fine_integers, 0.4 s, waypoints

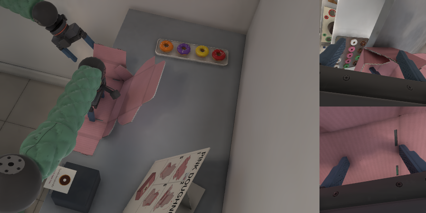R 673 194 815, 0 0 -100, -14 -99 0, 99. L 590 401 864, 61 -9 -79, 79 5 61, 101. Base. Camera 879 -498 1889, 2 56 -83, 99 8 8
67252,19401,81482,31334,-2216,33,9878,58973,40133,86448,17868,18279,5179,10131,0,0,0

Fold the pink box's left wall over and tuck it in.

66973,19396,80537,31359,-1967,-72,9900,59854,45713,82186,17928,18251,5136,10129,-7,-11,1
